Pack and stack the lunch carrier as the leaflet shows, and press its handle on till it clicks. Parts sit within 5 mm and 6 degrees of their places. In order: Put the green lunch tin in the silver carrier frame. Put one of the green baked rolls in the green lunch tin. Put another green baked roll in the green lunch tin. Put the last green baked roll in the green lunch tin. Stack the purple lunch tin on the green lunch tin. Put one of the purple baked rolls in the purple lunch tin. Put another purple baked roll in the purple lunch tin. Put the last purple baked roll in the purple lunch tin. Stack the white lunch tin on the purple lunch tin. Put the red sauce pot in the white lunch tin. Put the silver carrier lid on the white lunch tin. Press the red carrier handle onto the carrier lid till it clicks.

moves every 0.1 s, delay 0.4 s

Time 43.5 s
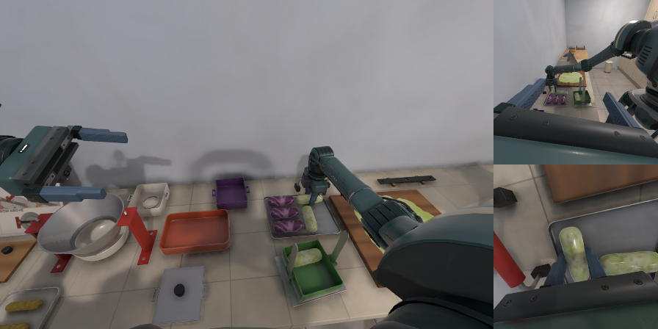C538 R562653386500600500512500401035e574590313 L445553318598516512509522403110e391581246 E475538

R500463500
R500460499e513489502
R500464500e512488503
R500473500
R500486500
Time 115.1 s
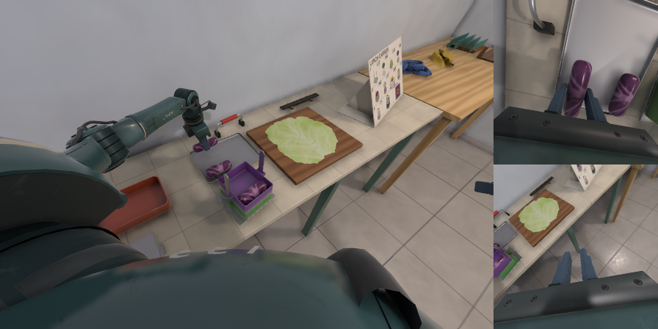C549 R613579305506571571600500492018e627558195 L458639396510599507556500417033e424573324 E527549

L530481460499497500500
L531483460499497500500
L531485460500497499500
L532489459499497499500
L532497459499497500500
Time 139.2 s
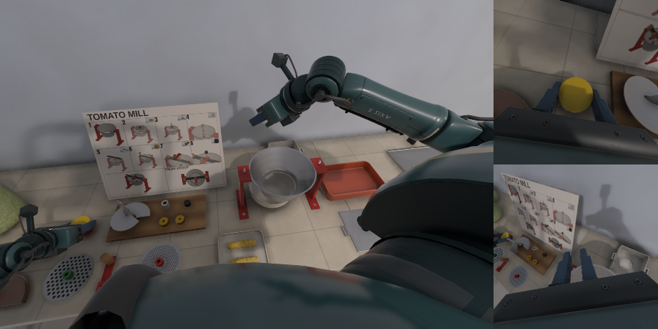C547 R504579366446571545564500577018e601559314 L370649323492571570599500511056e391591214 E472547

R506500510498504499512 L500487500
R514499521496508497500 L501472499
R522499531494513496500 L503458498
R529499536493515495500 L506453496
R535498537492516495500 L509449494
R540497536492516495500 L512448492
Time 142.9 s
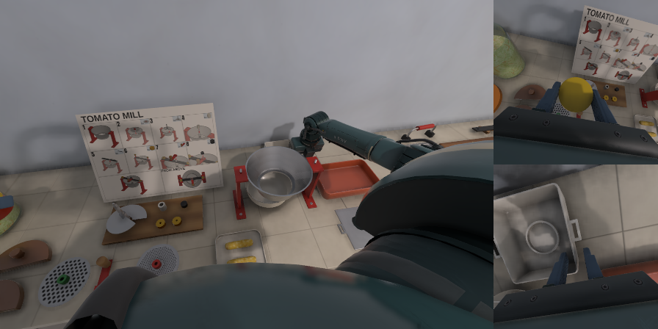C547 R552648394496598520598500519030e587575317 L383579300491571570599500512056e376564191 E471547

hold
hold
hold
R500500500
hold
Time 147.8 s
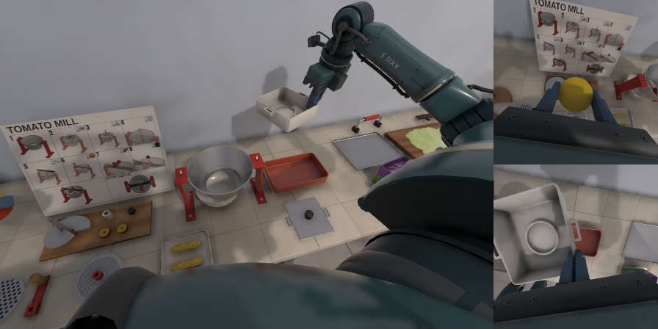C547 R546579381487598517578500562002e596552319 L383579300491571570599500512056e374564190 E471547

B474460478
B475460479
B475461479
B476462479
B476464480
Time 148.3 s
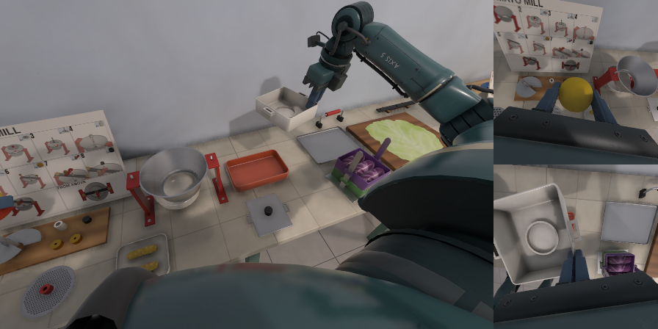C547 R546579381487598517578500562002e595552320 L383579300491571570599500512056e373564190 E471547

B478465481
B479467483
B481470484
B483473485
B485476487
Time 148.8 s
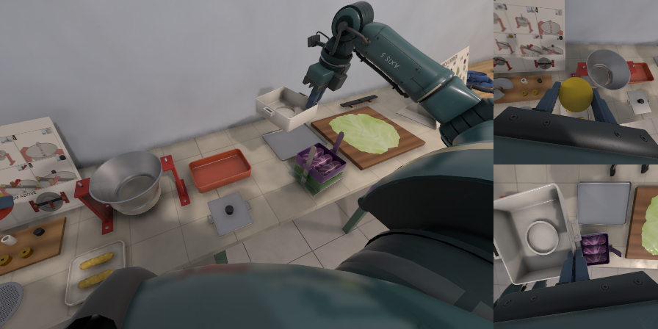C547 R546579381487598517578500562002e598552319 L383579300491571570599500512056e376564191 E471547

B486478489
B488481490
B491485492
B493489494
B496493496
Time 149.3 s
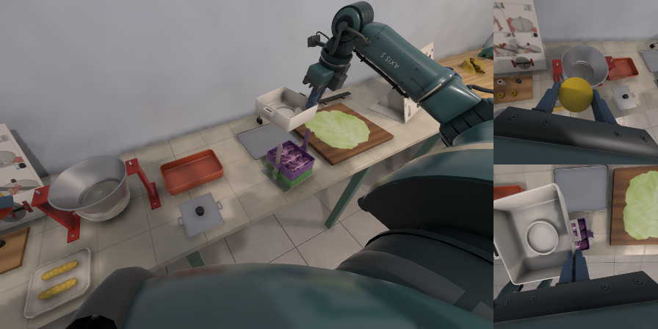C547 R546579381487598517578500562002e597552319 L383579300491571570599500512056e374564191 E471547

hold
hold
hold
hold
hold
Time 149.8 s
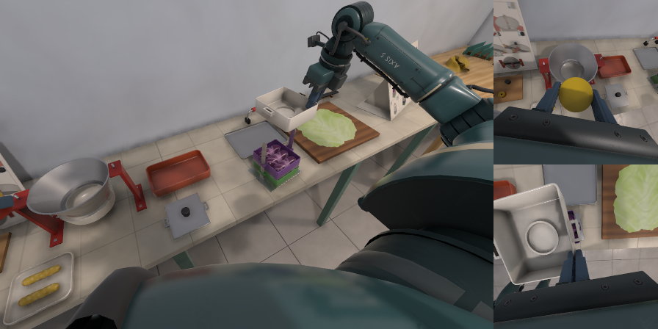C547 R546579381487598517578500562002e598552319 L383579300491571570599500512056e375564191 E471547

hold
hold
R496510494
R492522489
R488533483
R486536482500501501500
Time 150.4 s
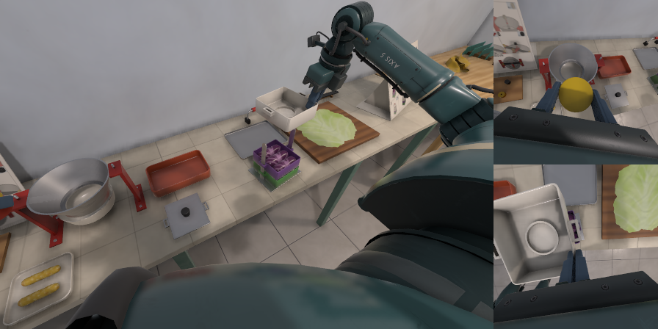C547 R546579381487598517578500562002e598552319 L383579300491571570599500512056e376564191 E471547

R487532483
R491523488
R496511494
hold
R500499500501500501500
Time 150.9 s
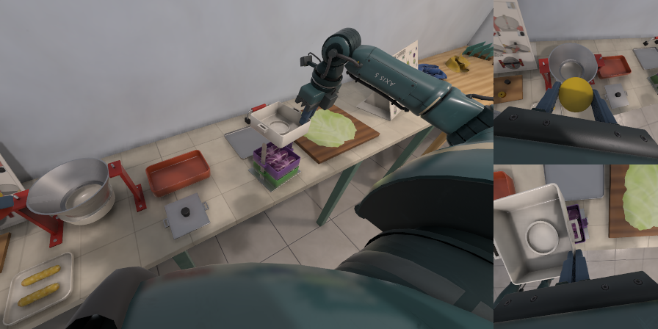C547 R540593375487598517579499561002e602554315 L383579300491571570599500512056e376564191 E471547

hold
hold
R505499511
R511500522
R515503529
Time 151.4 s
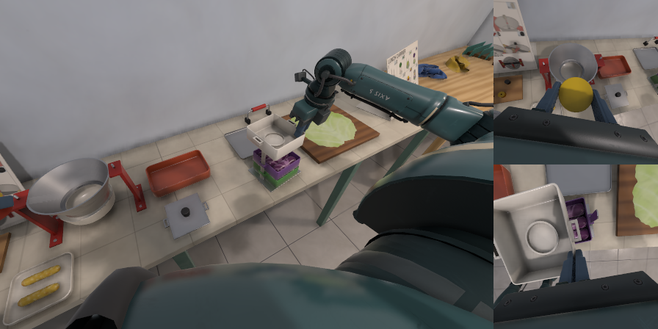C547 R539598372487598518579499561002e603554314 L383579300491571570599500512056e376564191 E471547

R515507529500501500500
R509513519
R504518508
R501521501
R500518500
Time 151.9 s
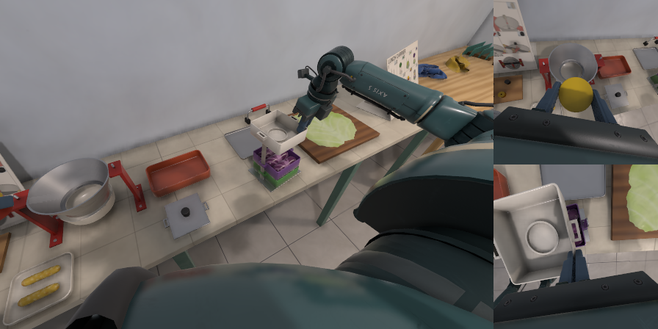C547 R543598380487598517579500561002e601556316 L383579300491571570599500512056e376564191 E471547

R500510500
R500503500
hold
hold
hold
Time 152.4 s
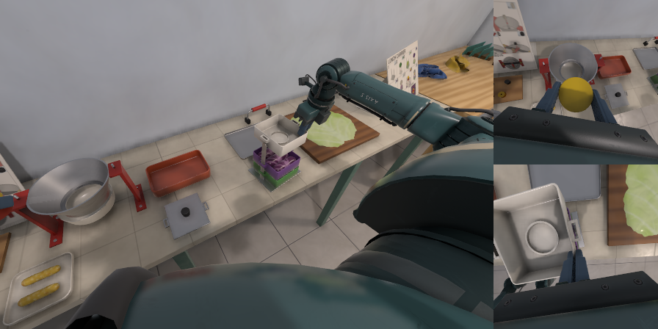C547 R545607385488598517579499561002e599559316 L383579300491571570599500512056e376564191 E471547

R500501499
R500503499
R500504499
R500504500
R500504500
R500504500
R499504500
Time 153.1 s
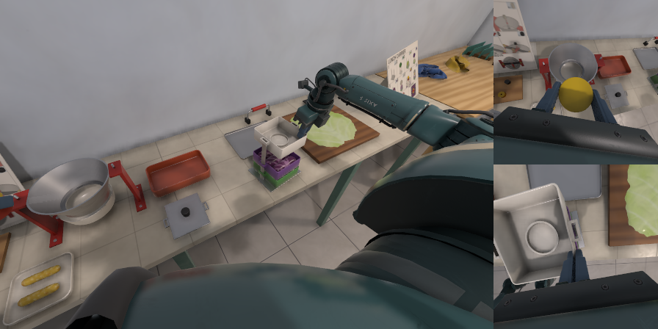C547 R545609385488598518579499561002e599559316 L383579300491571570599500512056e376564191 E471547

R499504500
hold
hold
hold
R500509500
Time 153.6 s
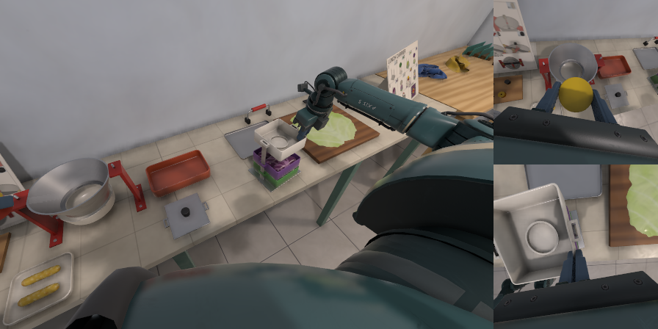C547 R545612385488598517579499561002e599560316 L383579300491571570599500512056e376564191 E471547

R500518500
R500524500
R500523500
R500518500
R500512500500500500515
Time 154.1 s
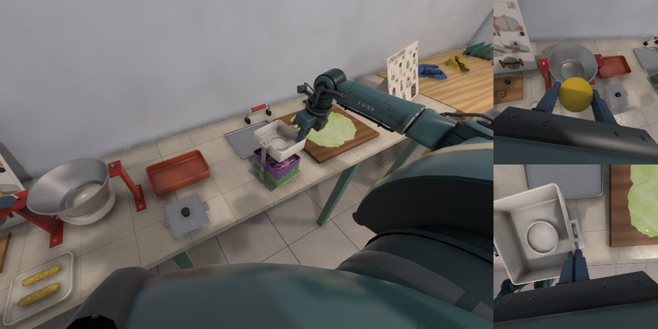C547 R545615385488598517579499561002e598561316 L383579300491571570599500512056e376564191 E471547

R500505500
hold
hold
hold
hold
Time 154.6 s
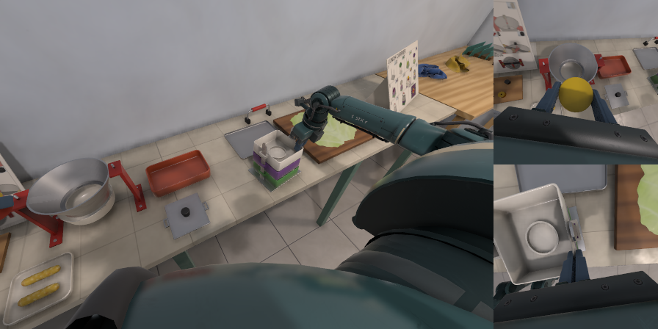C547 R545624385488598517579499561011e597564315 L383579300491571570599500512056e376564191 E471547

R501487498
R500473496500499501500
R490462492501497502500
R478460487502494504500
R468462483502491505500
R462466481503490506500
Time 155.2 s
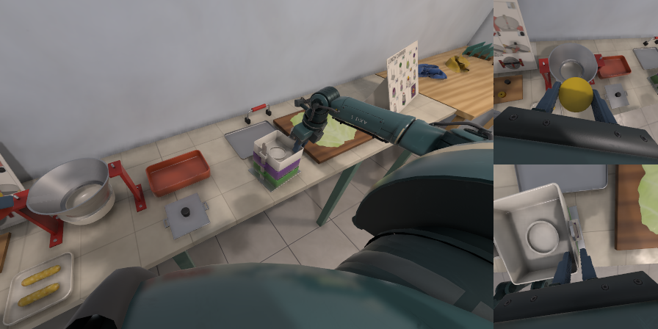C547 R546621384488598518579499561017e599562315 L383579300491571570599500512056e376564191 E471547

R455476479503488507500
R452485477503487508500
R451498476503487508500
R451508476504488508500
R452518476504488508500
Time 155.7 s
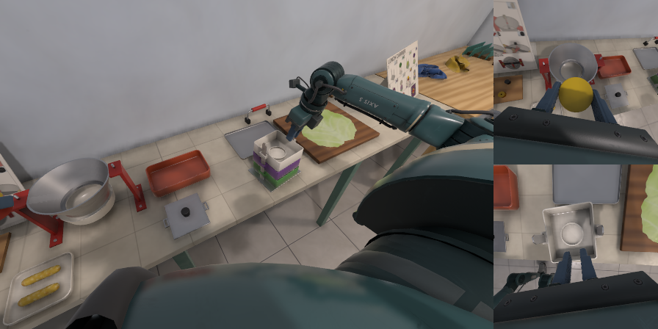C547 R531602377477595520570502571017e599559316 L383579300491571570599500512056e376564191 E471547

R455523477504488508500
R456527478503488508500
R457528479503488508530
R457528479503488507500
R457528478504489507500
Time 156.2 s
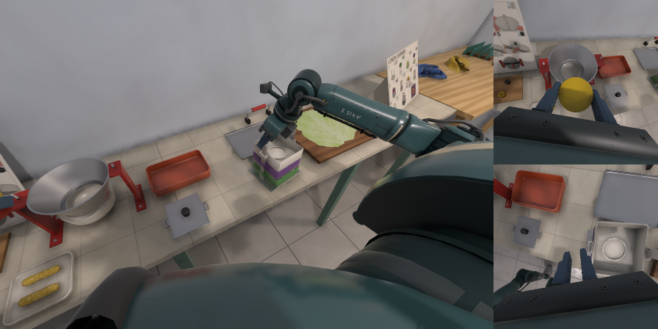C547 R508603366462590519554505584017e594565318 L383579300491571570599500512056e376564191 E471547

R457528478504489507500
R458528477504489508500
R458527478503489508500
R457527478503489507500
R457527478504489507500
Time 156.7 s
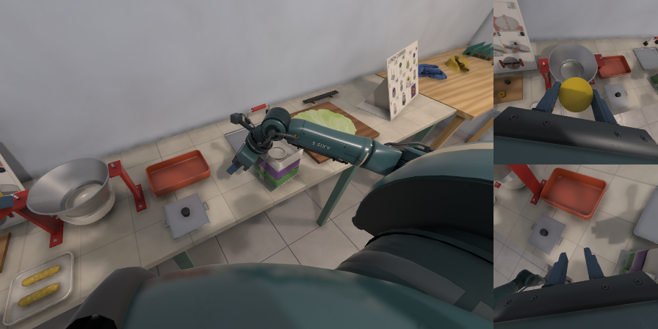C547 R483619353445583514532505595041e582581317 L383579300491571570599500512056e376564191 E471547

R459526479504489507500
R468522483503491506500
R477515488502494504500
R488508493501497502500
hold
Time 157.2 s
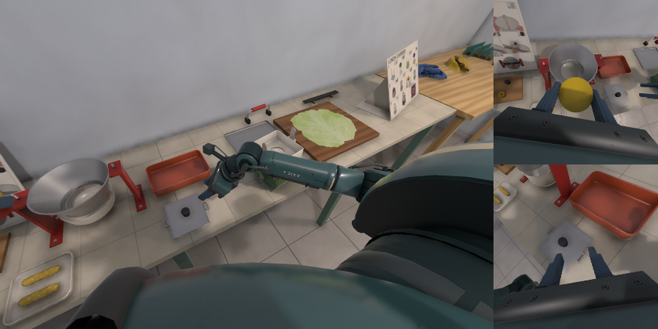C547 R461633341433574506512502599047e568592314 L383579300491571570599500512056e376564191 E471547

hold
hold
hold
R496508499
R492516497500499500500
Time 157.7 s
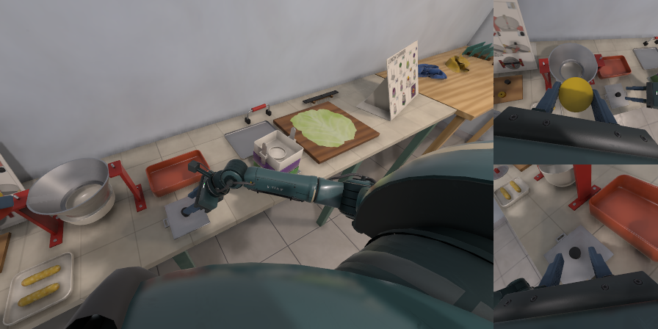C547 R453639337429571503504500600047e563595312 L383579300491571570599500512056e376564191 E471547

R490521497
R490520499
R491519499
R494515499
R497509500
hold
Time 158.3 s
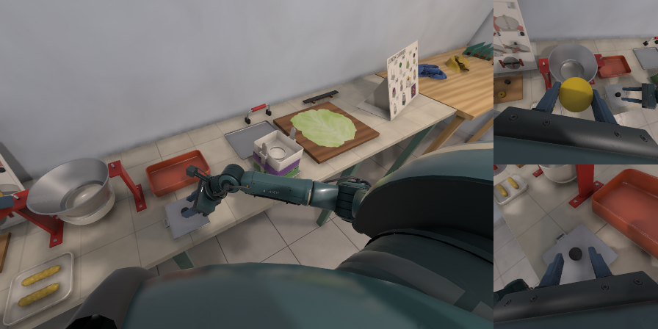C547 R450645336429571502503500600047e559597311 L383579300491571570599500512056e376564191 E471547

hold
R500501500500500500460
R500501500500500500460
R500501500499500500460
R500501499499500500465
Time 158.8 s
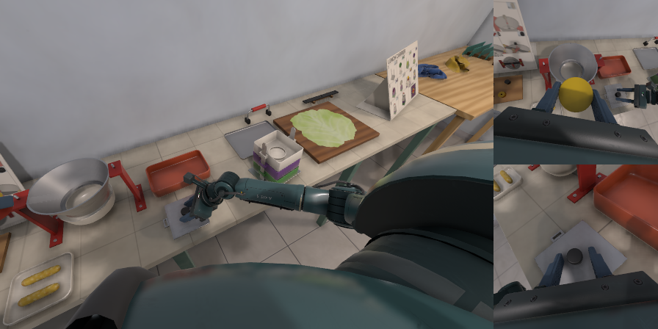C547 R447650336429571502503500600047e556598310 L383579300491571570599500512056e376564191 E471547

hold
hold
hold
hold
R501486501
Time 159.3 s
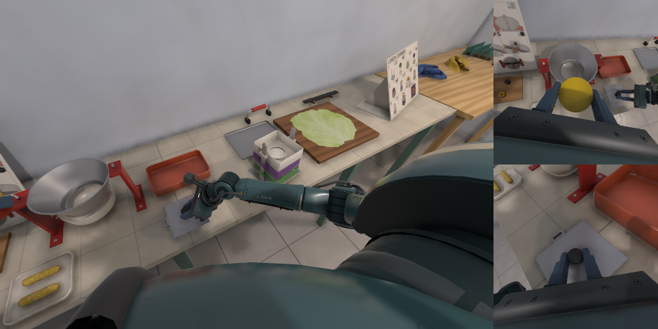C547 R447650336429570502503500600027e556598310 L383579300491571570599500512056e376564191 E471547

R502471503500501500500
R504456511500505500500
R509452518500508500500
R513450524500511500500
R515451528500512500500
R515451530500513500500
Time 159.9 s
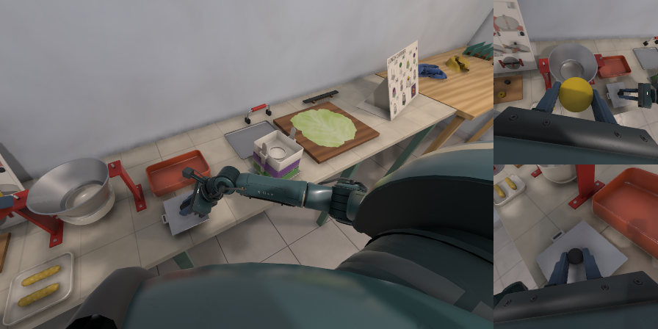C547 R448643337429571503504500600027e558597311 L383579300491571570599500512056e376564191 E471547

R516451530500514500500
R516451530501514500500
R516451530501514500500
R516452530500514500500
R516454529500513501500
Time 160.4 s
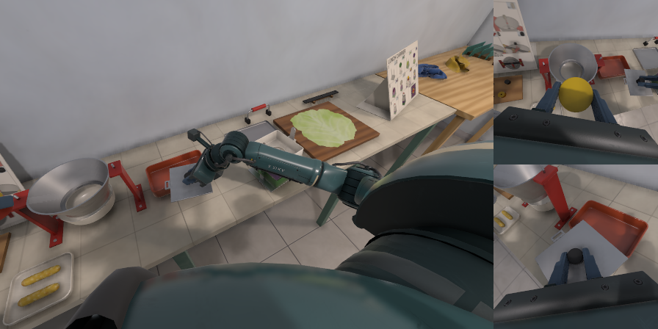C547 R456615352432571519528500596027e564589318 L383579300491571570599500512056e376564191 E471547

R514461524500511501500
R510471518500508500500
R505485509500505500500
R501495503
R500500500
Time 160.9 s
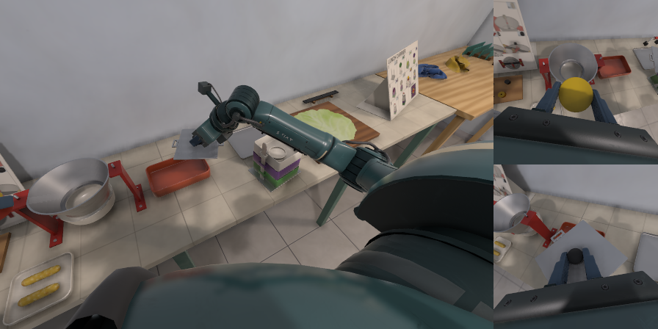C547 R464591367438571535549500587027e564581325 L383579300491571570599500512056e376564191 E471547

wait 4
R500500500
hold
hold
B500499502
B498496507
B496492515
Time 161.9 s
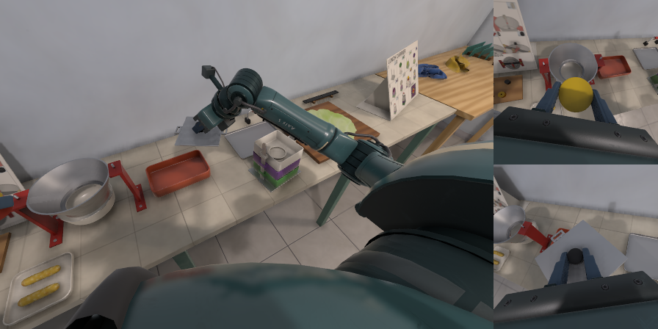C547 R465588369440571537553500585027e563579326 L383579300491571570599500512056e376564191 E471547

B493488524
B491483532
B490479540
B488475547
B487471553
B485468559
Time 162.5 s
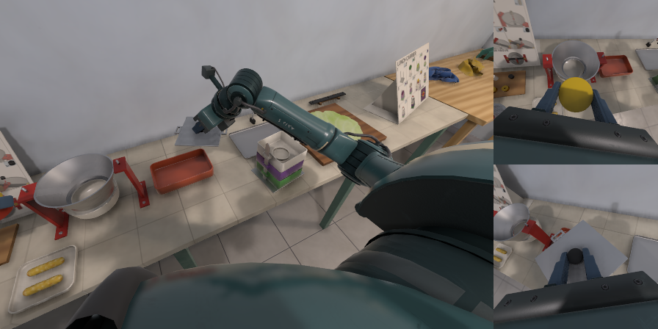C547 R465588369440571537553500585027e563580326 L383580300491571570599500512056e376564191 E471547

B484465564
B483463568
B483461572
B482460575
R500500500 B482459576
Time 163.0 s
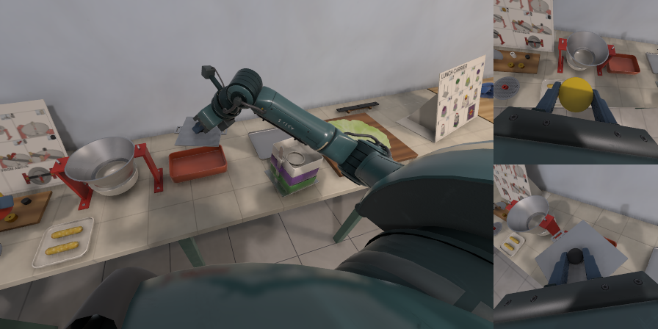C547 R465588369440571537553500585027e564579324 L383579300491571570599500512056e373564194 E471547

B482459576
B482459576
B482460575
B482461573
B483463569
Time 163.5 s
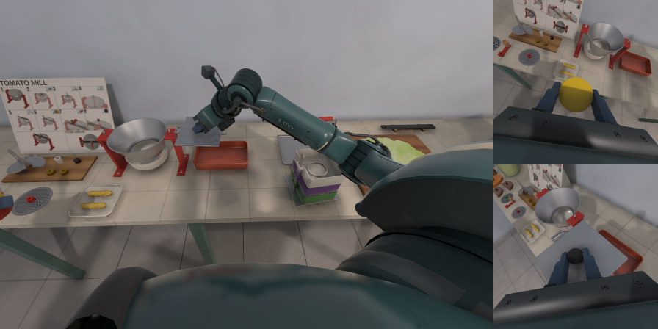C547 R465588369440571537553500585027e563580326 L383579300491571570599500512056e376564191 E471547

B484465565
B485467561
B487470555
B488474549
B489478542
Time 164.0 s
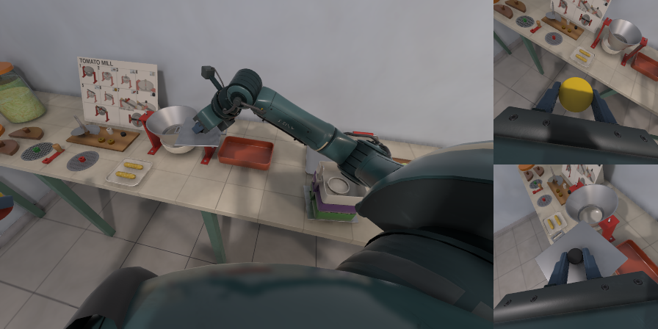C547 R465588369440571537553500585027e563580324 L383579300491571570599500512056e373564194 E471547

B491482534
B493486526
B495490518
B497495510
B498497502
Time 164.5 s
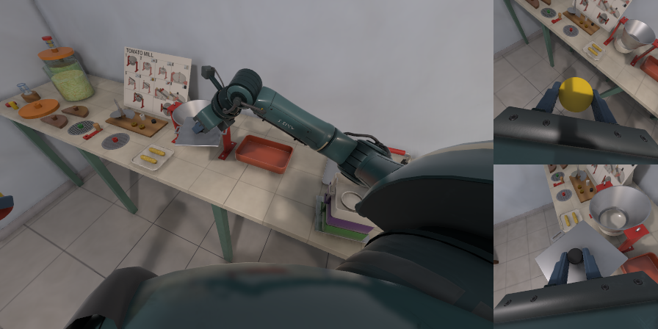C547 R465588369440571537553500585027e563580326 L383579300491571570599500512056e376564191 E471547

B493495495
B485490490
B476483485
B468478480
B462473475
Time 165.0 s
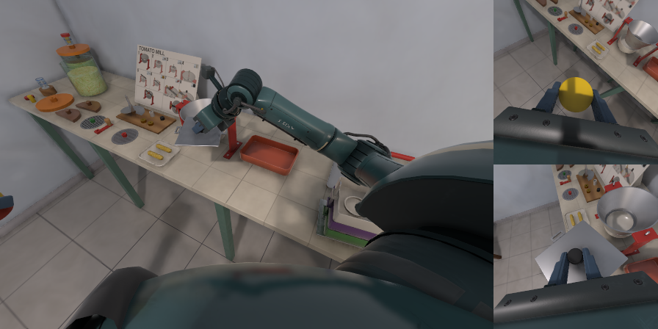C547 R465588369440571537553500585027e564580326 L383580300491571570599500512056e376564191 E471547

B456470472
B452467470
B449465468
B447464466
B447464465
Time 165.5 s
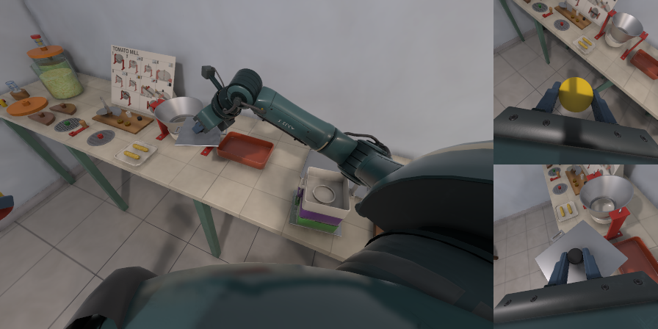C547 R465588369440571537553500585027e563580326 L383580300491571570599500512056e376564191 E471547

B448465467
B451467469
B455470471
B460473474
B466476478
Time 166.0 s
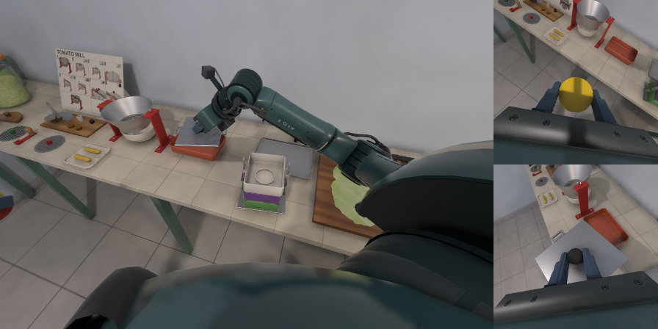C547 R465588369440571537553500585027e563580326 L383579300491571570599500512056e376564191 E471547

B473481483
B481487487
B490493493
hold
hold
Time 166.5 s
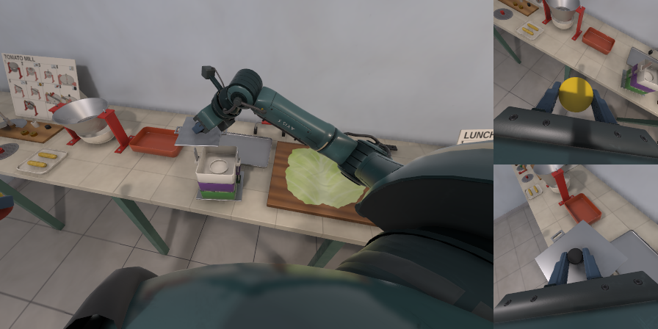C547 R465588369440570537553501585027e563580326 L383579300491571570599500512056e375564191 E471547

hold
hold
hold
L510503508500501500500
L521507518500503500500
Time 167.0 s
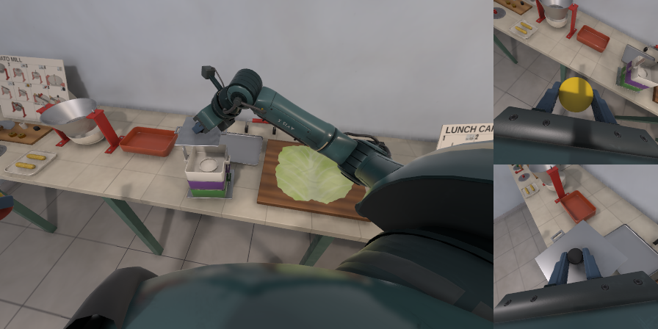C547 R465588369440571537553500585027e563580326 L383580300491571570599500512056e376564191 E471547

L532511527500505500500
L536513531500505500500
L539514533500506500500
L540513534500506500500
L541513534500506500500
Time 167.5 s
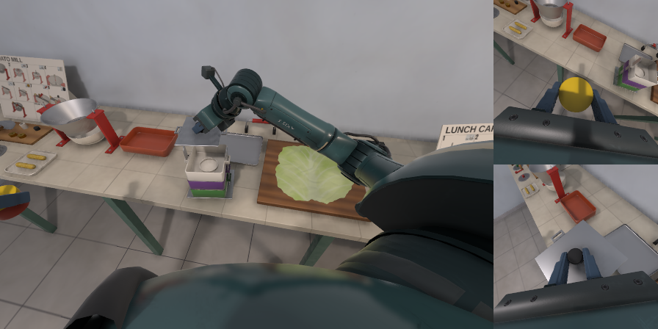C547 R465588369440571537553500585027e563580326 L389581305493571570600500510056e376568196 E471547

L541513533500505500500
L540513533500506500500
L539513533501506500500
L539514534501506500500
L540514533500506500500
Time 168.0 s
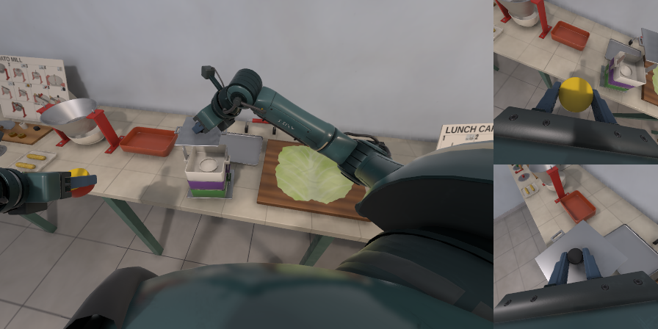C547 R465588369440571537553500585027e563580326 L409589322501571570600500499056e382579218 E471547

L540513533500506500500
L540513533500505500500
L540513533500505499500
L540513533500506499500
L539513533501506500500
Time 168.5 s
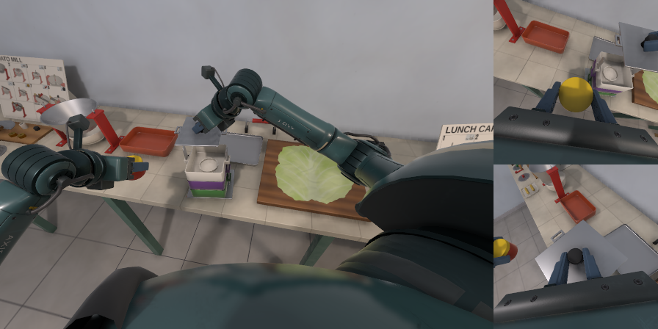C547 R465588369440571537553500585027e563580326 L430596340508571570599500489056e393585237 E471547

L539513533501506500500
L539514533500506500500
L537513532500505500500
L531510526501504500500
L525506519501503499500
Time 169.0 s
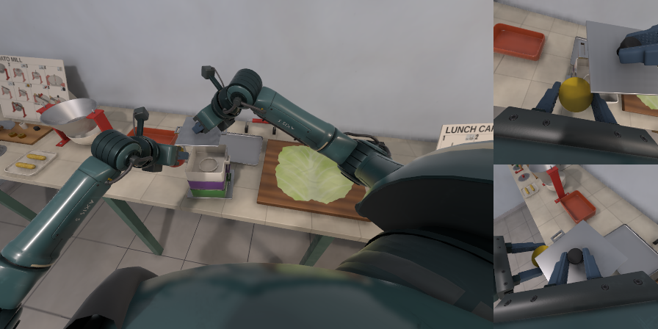C547 R465588369440571537553500585027e563580326 L453604359516571569597500477056e411585257 E471547

L515501513
L511498507
hold
L508497505499501500500
L508497505
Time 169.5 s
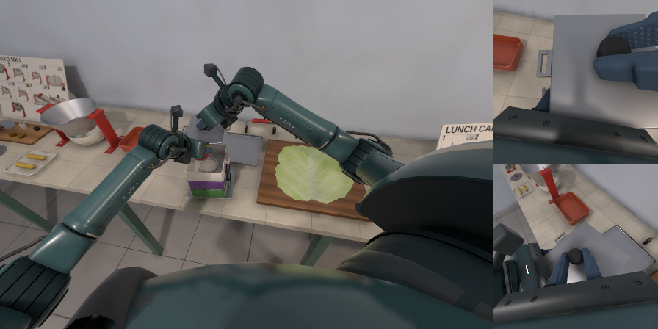C547 R468587373443571542556495583027e564579326 L464609369520571568596501472057e421583265 E471547

hold
R490501487
R497500493
R506498502
R516497512
R524495520
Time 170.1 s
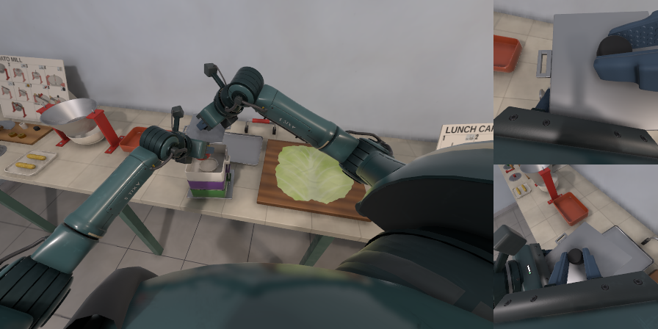C547 R468587373444571543556495583027e564579326 L465609370521570569596500472057e422583265 E471547

R530493527
R529493528
R529493528
R528494526
R524494522
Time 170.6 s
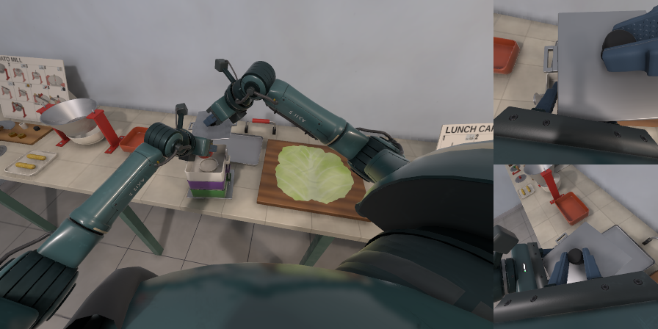C547 R475586379440571537553501585027e571576326 L467609371521570568596500471056e423581266 E471547

R518496516
R510497509
hold
hold
hold
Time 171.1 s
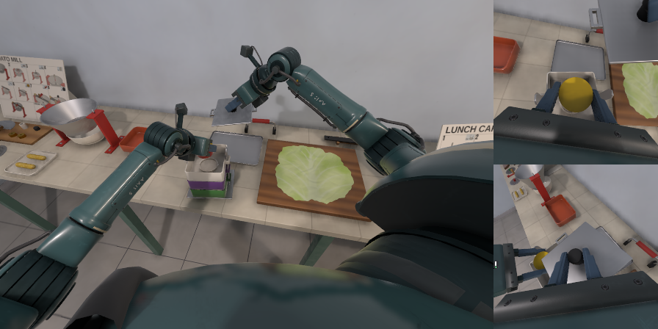C547 R489583392440571537553501585027e576571326 L467609371521571568596500471056e423581267 E471547

hold
L502511500
L503523499500501500500
R500500500 L503529499
L501525499
L500514500
